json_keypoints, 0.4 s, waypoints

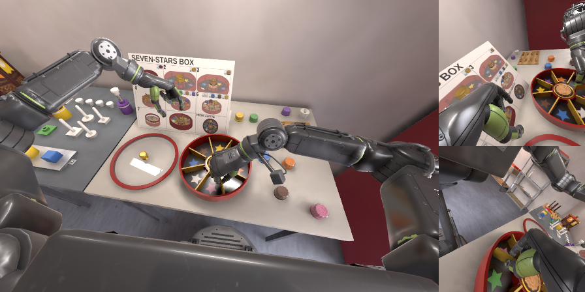R 289 27 55, -5 12 -99, -32 94 13, 0, tips 16 38 124, 16 53 126, 6 45 64, -10 43 56, -22 41 52. L 495 225 159, -26 -23 -94, -63 78 -1, 33, tips 15 -14 124, 15 -80 125, 6 -43 74, -10 -40 66, -22 -39 60. Base. Camera 96 10 505, 59 7 -80, 11 -99 0
{"right": {"points": [295.0, 12.3, 174.4, 292.6, 17.1, 54.1, 286.3, 35.9, 56.6], "thumb": [15.7, 38.3, 124.2], "index": [16.4, 52.7, 125.8], "middle": [6.3, 44.6, 63.7], "ring": [-9.7, 42.9, 56.3], "little": [-21.9, 41.3, 51.8]}, "left": {"points": [526.8, 252.0, 271.3, 478.6, 245.5, 158.4, 512.0, 204.2, 159.0], "thumb": [15.0, -13.5, 124.3], "index": [15.1, -79.7, 125.4], "middle": [6.2, -43.5, 74.0], "ring": [-9.7, -40.1, 66.0], "little": [-21.7, -39.4, 59.6]}, "base": [0.0, 0.0, 0.000]}

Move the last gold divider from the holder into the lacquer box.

{"right": {"points": [294.2, 12.5, 165.3, 291.8, 17.1, 44.9, 285.4, 36.2, 47.5], "thumb": [15.5, 45.9, 121.9], "index": [17.5, 43.8, 122.9], "middle": [6.3, 44.7, 63.6], "ring": [-9.8, 42.6, 56.3], "little": [-21.4, 40.9, 52.2]}, "left": {"points": [526.7, 251.7, 271.4, 478.5, 245.4, 158.5, 512.0, 203.9, 159.1], "thumb": [15.1, -13.1, 124.3], "index": [15.1, -79.9, 125.4], "middle": [6.2, -43.5, 73.4], "ring": [-9.7, -40.0, 65.3], "little": [-21.6, -39.4, 59.7]}, "base": [-0.1, -0.1, 0.000]}
